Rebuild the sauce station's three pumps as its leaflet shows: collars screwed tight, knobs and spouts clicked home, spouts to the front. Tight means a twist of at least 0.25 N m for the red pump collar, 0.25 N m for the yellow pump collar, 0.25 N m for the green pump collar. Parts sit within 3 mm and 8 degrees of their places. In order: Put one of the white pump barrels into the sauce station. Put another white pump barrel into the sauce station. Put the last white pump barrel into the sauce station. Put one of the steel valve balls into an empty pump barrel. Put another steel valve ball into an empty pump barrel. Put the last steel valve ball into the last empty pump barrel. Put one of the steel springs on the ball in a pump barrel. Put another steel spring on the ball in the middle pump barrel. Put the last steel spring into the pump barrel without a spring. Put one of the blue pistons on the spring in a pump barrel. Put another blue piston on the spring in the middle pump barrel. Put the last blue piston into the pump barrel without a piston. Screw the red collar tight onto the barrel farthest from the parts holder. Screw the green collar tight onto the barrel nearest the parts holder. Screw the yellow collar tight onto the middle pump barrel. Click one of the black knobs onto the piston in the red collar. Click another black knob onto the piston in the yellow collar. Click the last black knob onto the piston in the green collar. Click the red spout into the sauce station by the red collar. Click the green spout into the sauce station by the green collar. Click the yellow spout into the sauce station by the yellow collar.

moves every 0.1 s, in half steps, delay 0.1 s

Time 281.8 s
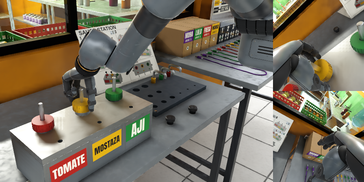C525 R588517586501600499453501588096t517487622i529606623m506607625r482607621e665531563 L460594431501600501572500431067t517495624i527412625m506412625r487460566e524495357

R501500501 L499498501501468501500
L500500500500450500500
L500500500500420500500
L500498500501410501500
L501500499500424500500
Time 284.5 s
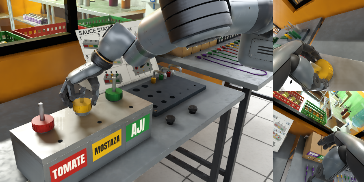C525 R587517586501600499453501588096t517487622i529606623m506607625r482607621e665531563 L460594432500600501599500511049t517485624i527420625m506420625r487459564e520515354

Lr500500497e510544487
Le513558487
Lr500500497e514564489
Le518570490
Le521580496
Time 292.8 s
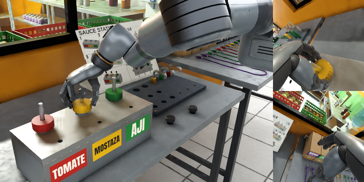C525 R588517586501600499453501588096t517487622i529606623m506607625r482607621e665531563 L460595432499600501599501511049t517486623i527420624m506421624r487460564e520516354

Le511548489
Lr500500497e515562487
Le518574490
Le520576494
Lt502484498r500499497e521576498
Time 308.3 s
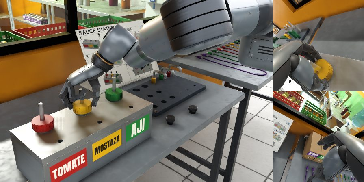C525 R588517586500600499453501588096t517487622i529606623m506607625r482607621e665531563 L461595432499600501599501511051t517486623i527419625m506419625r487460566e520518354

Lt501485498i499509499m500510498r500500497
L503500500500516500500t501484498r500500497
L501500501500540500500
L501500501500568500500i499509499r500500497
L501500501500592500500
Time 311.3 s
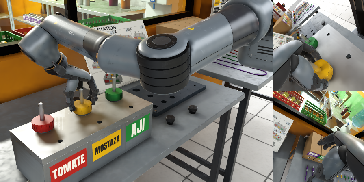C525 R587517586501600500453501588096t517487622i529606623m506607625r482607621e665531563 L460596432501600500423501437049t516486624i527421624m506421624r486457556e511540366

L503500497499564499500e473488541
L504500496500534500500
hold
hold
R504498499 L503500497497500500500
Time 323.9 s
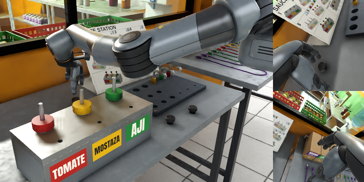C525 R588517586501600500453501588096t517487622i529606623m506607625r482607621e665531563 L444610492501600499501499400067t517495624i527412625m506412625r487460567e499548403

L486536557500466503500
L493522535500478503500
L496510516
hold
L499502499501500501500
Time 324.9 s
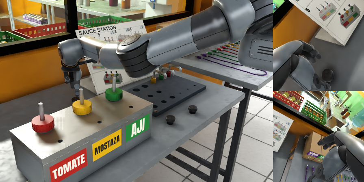C525 R588517586501600499453501588096t517487622i529606623m506607625r482607621e665531563 L440618505500600500527500404067t517495624i527412625m506412625r487460567e500552414

L497540500t500496500i500505500m500505500
L499544501t500496500i500504500m500504500
L501538501t500496500
L501526499t500498500m500502499
L501514499t500494500i500504500m500504499r500499498
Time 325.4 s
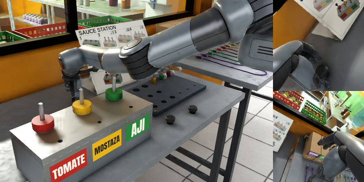C525 R588517586501600499453501588096t517487622i529606623m506607625r482607621e665531563 L440627505501600500528500404055t517490624i527418625m506418625r487460567e502555418

Lt499500500i500501500m500501500r500499500
Lt500499500m500499500
Lt500501500r500500501
Li500499500m500499500
Le507512501
Le518526507
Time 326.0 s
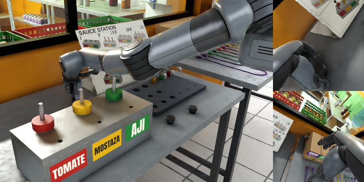C525 R588517586501600499453501588096t517487622i529606623m506607625r482607621e665531563 L440629505500600500528500404052t517487624i527420625m506419624r487459567e503556419

L500500500e524534513
Le524532515
Le524530518
Le527528521
Le527524524
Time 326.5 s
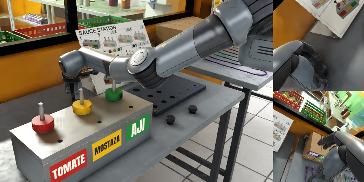C525 R588517586501600499453501588096t517487622i529606623m506607625r482607621e665531563 L440629505500600500528500404052t517487624i527419625m506419624r487459567e508563422

Le526520525
L500502500e524516527
Le517510520
L503506500
hold
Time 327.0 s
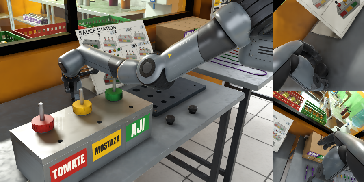C525 R588517586500600500453501588096t517487622i529606623m506607625r482607621e665531563 L440628505500600501529501404052t517487624i527419625m506419624r487459567e514568429

hold
Lt500497500i500503500m500503500
L503508500t500495500i500505500m500505500
Lm500505500
Lt500496500i500505500m500505500
Lt500496500i500505500m500505500
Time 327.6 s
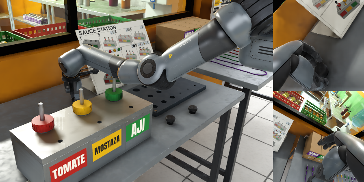C525 R588517586500600500452501588096t517487622i529606623m506607625r482607621e665531563 L440628505499600500528501404043t517483624i526424625m506424624r487459567e514568429

Lt500496500i500505500m500505500
Lt500496500i500505500m500505500
Lt500495500i500505500m500505500
Lt500495500i500505500m500505500
Lt500500499i500501500m500505500
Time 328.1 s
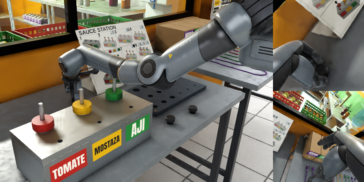C525 R588517586500600500453501588096t517487622i529606623m506607625r482607621e665531563 L440628505499600501528501404031t517478624i526431625m506431625r487459567e514568429

Lt500496499i500502499m500501499
Lt500492498i500503499m500502499r500500498
L503506500t500490498m500501499r500500497
L503488497m500503499
L499468490i500504499r500500497
L489444466t501493499r500500497
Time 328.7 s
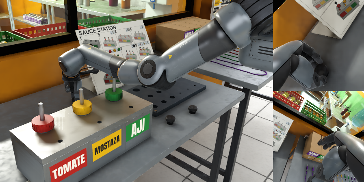C525 R588517586500600500453501588096t517487622i529606623m506607625r482607621e665531563 L440627505500600500528500404029t516477623i526431625m506431625r487459564e514569428

R500498497 L483432435
R499498496 L480434412m500504499r500500497
L477442407500500500500t502491499
L475446405t502490498i500505499m500505498r500499497
L478446405r500499497
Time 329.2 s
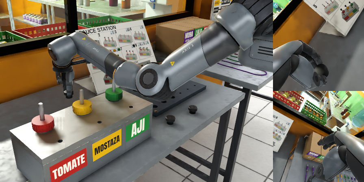C525 R588517586500600500453501588096t517487622i529606623m506607625r482607621e665530563 L436611488499600500528500404029t517477623i526431624m506432624r487459560e513570414

L483446407t501490498
L487446405r500499498
R504500499 L494448404m500504499
R503500500 L497448404
L501450402
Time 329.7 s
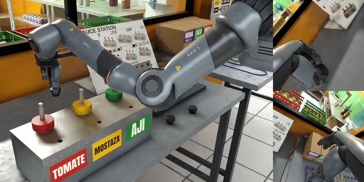C525 R588517586500600499453501588096t517487622i529606623m506607625r482607621e665531563 L432597463499600500528500404029t518477623i526431624m506432624r486458556e512569398

L505450401499502499500
L509450402
L512450402
L516452401
L518452402e517490457
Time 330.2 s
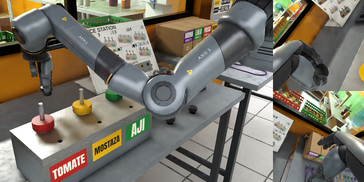C525 R588517586500600499453501588096t517487622i529606623m506607625r482607621e665531563 L433583436499600500528500404029t517477623i526431624m506432624r486457556e515566383

L516454404
L517456409
L514466429
L508476452
L504490476
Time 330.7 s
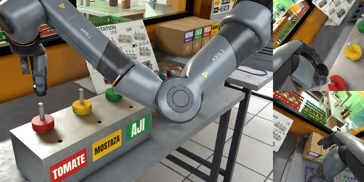C525 R588517586500600499453501588096t517487622i529606623m506607625r482607621e665531563 L438571412500600500528500404029t517477623i526431624m506432624r486457556e519562373

hold
hold
hold
L497514500t500487497i499507499m500506498r500500501
L494528500t501477494i499512497m500511496
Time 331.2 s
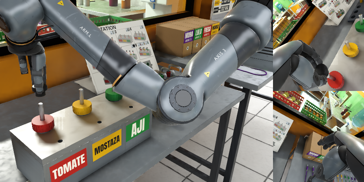C525 R588517586501600499453501588096t517487622i529606623m506607625r482607621e665531563 L438570409500600500528500404029t517477623i526431624m506432624r486457556e519562372

L494532500t502470490i499516495m500514494
L497528500t503470490
L500524500t504470490i499516495m500515494
L500518500r500500499
L500510500
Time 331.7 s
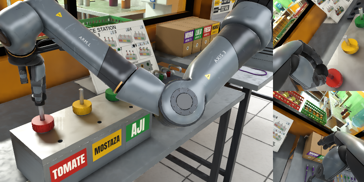C525 R588517586501600499453501588096t517487622i529606623m506607625r482607621e665531563 L437577409500600500528500404027t516475623i525432624m506432624r486457557e520564372

hold
hold
hold
L500500500
L500502500
L500510500
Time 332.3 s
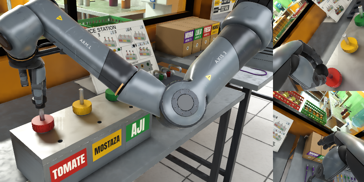C525 R588517586500600499453501588096t517487622i529606623m506607625r482607621e665531563 L437579409500600500528500404027t516476623i525432624m506432624r486457556e521564372

L500518500
L500522500t505469489m500515494
L500528500
L497528500
hold
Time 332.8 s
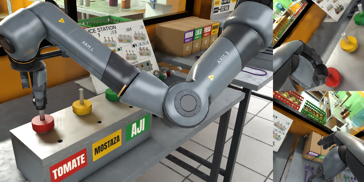C525 R589517586500600499453501588096t517487622i529606623m506607625r482607621e665531563 L437580409499600500528500404027t516476623i525432624m506433624r486457556e521565372

hold
L497524500
L499514499
L499502499
L497490500
L497478500
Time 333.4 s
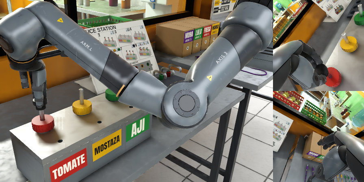C525 R588517586500600499453501588096t517487622i529606623m506607625r482607621e665531563 L437580409500600500528500404027t516476623i525432624m506433624r486457556e521565372

L500470500
L503470500
L501482501
hold
R499500499 L499494499
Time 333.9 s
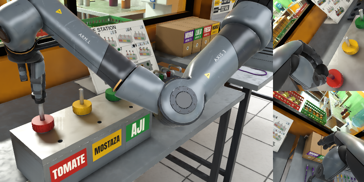C525 R588517586501600500453501588096t517487622i529606623m506607625r482607621e665531563 L437575409500600500528499404027t516476623i525432624m506433624r486457556e520563372

hold
hold
R504500501 L503506503
L501516501
L501526501t503469489
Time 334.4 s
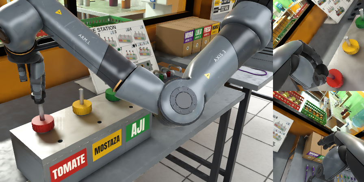C525 R588517586501600500453501588096t517487622i529606623m506607625r482607621e665531563 L437576409500600500528500404027t517476623i525432624m506433624r486457556e520563372

L500526500
L500516500
hold
hold
Lt502484496i499508498m500508497
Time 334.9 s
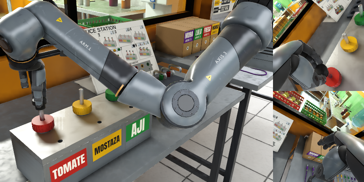C525 R588517586500600499453501588096t517487622i529606623m506607625r482607621e665531563 L437580409500600500528500404027t516475623i525432624m506433624r486457556e521564372

Lt501500500i500501500m500501500
Lt500501500i500499500m500499500
Lt500501500i500498500m500498500
Lt500501500i500497500m500497500
Lt500502500i500497500m500497500
Lt500508500i501491500m500491500r500501504
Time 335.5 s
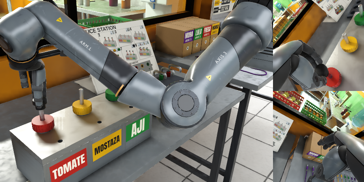C525 R588517586500600499453501588096t517487622i529606623m506607625r482607621e665531563 L437580409500600500528500404033t516479624i526429624m506430624r486457556e521565372

Lt501510500i501490500m500489500r500501505
Lt501507500m500492500r500500506
Lm500496500r500501506
Lr500501505
hold
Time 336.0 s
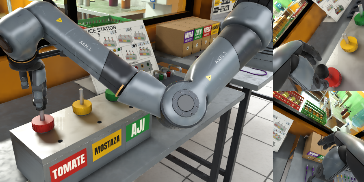C525 R588517586500600499453501588096t517487622i529606623m506607625r482607621e665531563 L437580409500600500528500404052t517487624i527419624m506419625r487459564e521565372

L500498500r500501502
hold
L500488500
L500472500
L510456516500506500500
L526448539500518500500e487482496
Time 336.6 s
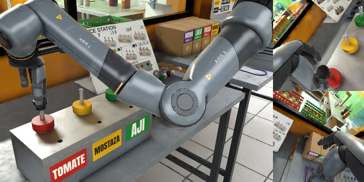C525 R588517586501600499453501588096t517487622i529606623m506607625r482607621e665531563 L437577409500600500528500404052t517488624i527419624m506419625r487460566e520564372

L541456563500526500500e491482492
L553472580500528500500e496490496
L558488586500530500500e499490493
L561496586501530499500e497494497
L567504583501530499500
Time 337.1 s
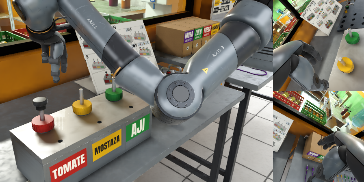C525 R588517586501600499453501588096t517487622i529606623m506607625r482607621e665531563 L448568426499600499506499400052t517488624i527419624m506419625r487460566e518560371

L574510576501530499500
L581516569501530499500
L585522562501530499500
L587530555500530500500
L588534548500530500500
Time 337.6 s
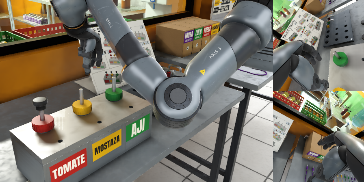C525 R588517586501600499453501588096t517487622i529606623m506607625r482607621e665531563 L469571446500600499478499403052t517488624i527419624m506419625r487460566e520564373

L591536542501530499500
L592538538501530499500
L592540535501530499500
L592542532500532500500
L592544529500530500500
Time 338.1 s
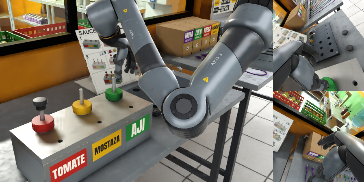C525 R588517586501600499453501588096t517487622i529606623m506607625r482607621e665531563 L494581458499600500451499413052t517488624i527419624m506419625r487460566e526570373

L592546529500530497500
L591548528500530497500
L588550525500530500500e520520508
L585558525500530500500
L578566524501530499500
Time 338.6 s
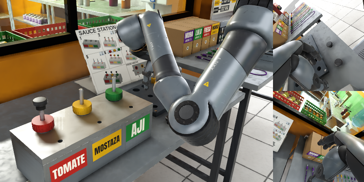C525 R588517586501600499453501588096t517487622i529606623m506607625r482607621e665531563 L519594465499600499428499430052t517488624i527419624m506419625r487460566e531575374

L567574521501530499500
L552582515500528500500
L534576508500524500500
L516558504501518499500
L504534501500510500500
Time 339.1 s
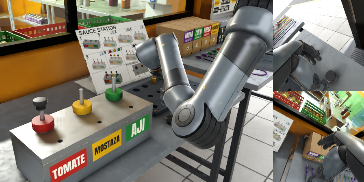C525 R588517586501600499453501588096t517487622i529606623m506607625r482607621e665531563 L535614470500600499412499452052t517488624i527419624m506419625r487460566e533578377

L503514500501504501500
hold
hold
hold
hold
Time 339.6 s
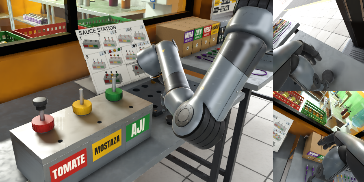C525 R588517586500600499453501588096t517487622i529606623m506607625r482607621e665531563 L536618470499600500410499456052t517488624i527419624m506419625r487460566e534579378

L497512500499500499500
L494524500
L497534500e511508503
L497538500501498499500
L499534499
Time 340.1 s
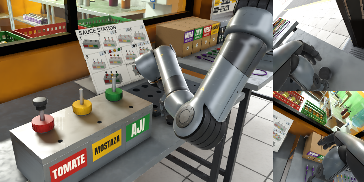C525 R588517586501600499453501588096t517487622i529606623m506607625r482607621e665531563 L535624470500600499410500456052t517488624i527419624m506419625r487460566e534579378

L500524500500500500500
L500514500
hold
hold
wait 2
Lt500497500i500503500m500503500
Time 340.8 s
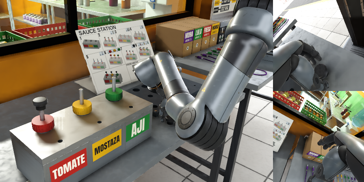C525 R588517586500600499453501588096t517487622i529606623m506607625r482607621e665531563 L535629470500600500410500456052t517488624i527419624m506419625r487460566e536580378

Lt500495500i500505500m500505500
Lt500495500m500505500
Lt500495500i500505500m500505500
Lt500496500i500505500m500505500
Lt500496500m500505500
Lt500496500i500504500m500505500
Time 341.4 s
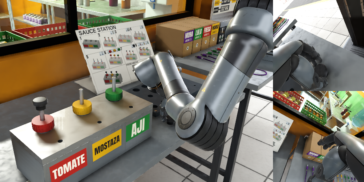C525 R588517586500600499453501588096t517487622i529606623m506607625r482607621e665531563 L535629470500600500410500456039t517482624i526426624m506426625r487460566e536580378

Lt500496500i500504500m500505500
Lt500496500i500504500m500505500
Lt500501500i500504500m500501500
Lt500497499i500501500m500501499
Lt501492499i500502500m500503499r500499498
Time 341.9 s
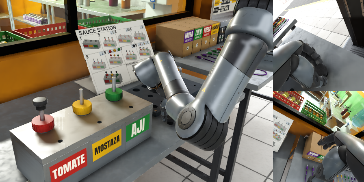C525 R588517586500600499453501588096t517487622i529606623m506607625r482607621e665531563 L535629470500600500410500456032t517479624i526431625m506431625r487460566e536580378

Lt501487497i500503499m500504498r500500497
Lt501489498
L500496500t501489498i500506499m500506499r500500497
L499480499500496500500r500500497
L493458499500492500500m500507498
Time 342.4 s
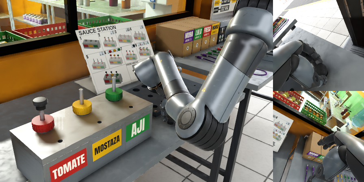C525 R588517586500600499453501588096t517487622i529606623m506607625r482607621e665531563 L535628470500600500410500456030t517477623i526430625m506431624r487460563e536580378

L472436497500480500500m500506498r500500497
L449420495500468500500
L435416492500464500500e491488489
L426420492500462500500r500499498e489490494
L422422490500460500500e483488497
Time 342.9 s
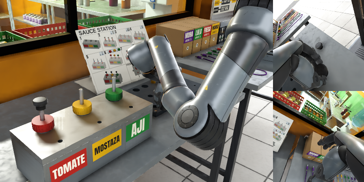C525 R588517586500600499453501588096t517487622i529606623m506607625r482607621e665531563 L525611469500600500422500438029t517477623i526431625m506432625r487460559e534577375

L419422490499460501500e479486502
R500500500 L419422490499462501500r500499498
L419422490500462500500
L419424488500462500500
L419424485500462500500
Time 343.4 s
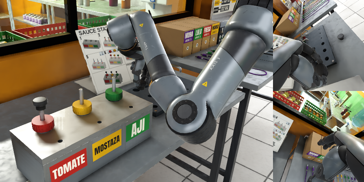C525 R588517586500600499453501588096t517487622i529606623m506607625r482607621e665531563 L504590467500600500450500414029t517477623i526431625m506432625r487458557e528574376

L418428478500460500500
L418432472500460500500
L418440461499462501500
L418450449499462501500
L425470431499462501500e504490482
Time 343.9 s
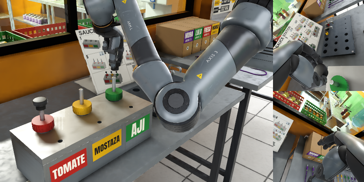C525 R588517586500600499453501588096t517487622i529606623m506607625r482607621e665531563 L481571460501600500484500401029t517477623i526431625m506432625r487458556e521567376

L433490417501462501500
L446508410501462501500
L456516411499464501500
L466514429497472500500
L479510453499482501500
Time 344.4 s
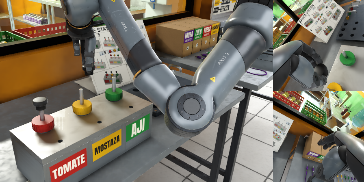C525 R588517586500600499453501588096t517487622i529606623m506607625r482607621e665531563 L464569439500600500520500402029t517477623i526431625m506432625r487458556e526566368

L490506479499492501500
L497502494
hold
hold
L497514500500500500500t500486497i500507498m500507498r500499501
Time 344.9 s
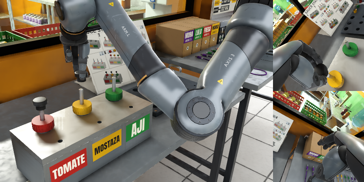C525 R588517586500600499453501588096t517487622i529606623m506607625r482607621e665531563 L461570432500600499528499404029t517477623i526431625m506432625r487458556e529567366

L493530501t501476494i499511497m500511496r500500501
L494534503501500499500t503469490i499515495m500515494
L499528501
L500524500t504469489i499516495m500517493r500499499
L500520500
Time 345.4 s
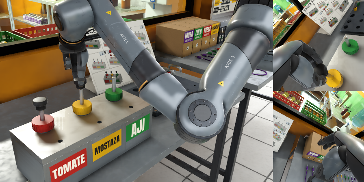C525 R588517586501600499453501588096t517487622i529606623m506607625r482607621e665531563 L460576433501600500528500404028t516476623i525432624m506432625r487458557e530568367

L500512500
hold
hold
hold
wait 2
L500498500
